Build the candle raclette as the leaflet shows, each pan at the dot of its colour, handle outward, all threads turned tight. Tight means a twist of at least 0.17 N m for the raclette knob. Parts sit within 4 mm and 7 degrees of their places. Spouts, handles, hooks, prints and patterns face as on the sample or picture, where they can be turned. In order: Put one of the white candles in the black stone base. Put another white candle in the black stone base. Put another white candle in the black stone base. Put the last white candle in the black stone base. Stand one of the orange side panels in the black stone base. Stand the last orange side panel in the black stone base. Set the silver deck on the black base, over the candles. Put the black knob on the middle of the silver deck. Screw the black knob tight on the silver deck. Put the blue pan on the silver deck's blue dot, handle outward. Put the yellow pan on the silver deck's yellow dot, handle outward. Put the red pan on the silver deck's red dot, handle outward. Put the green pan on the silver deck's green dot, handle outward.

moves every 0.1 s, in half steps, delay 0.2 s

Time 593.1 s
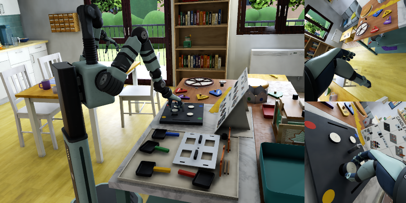C521 R526654607499600500595500532032t513514605i520559605m506559605r492536547e481539592 L420580728500600500414500448081t513510603i518411604m503411605r489410602e411523658

hold
hold
hold
hold
hold
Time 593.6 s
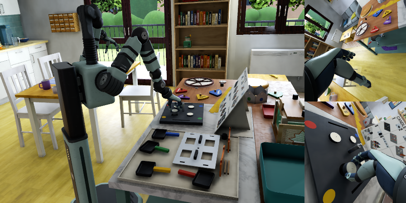C521 R526654607499600500595501531032t513514605i520559605m506559605r492536547e481540591 L420580728500600500414500448081t513510603i518411604m503411605r489410602e411523658

hold
hold
R501500496
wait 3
R498506502498500500500
R495512503
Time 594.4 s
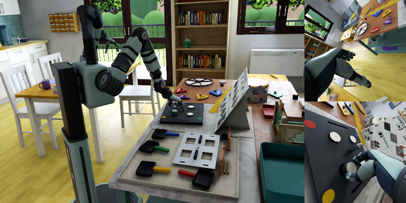C521 R526654607499600500595501531032t513514605i520559605m506559605r492536547e482540591 L420580728500600500414500448081t513510603i518411604m503411605r489410602e411523658

R496516501
R498516498
R500514498
R498512498
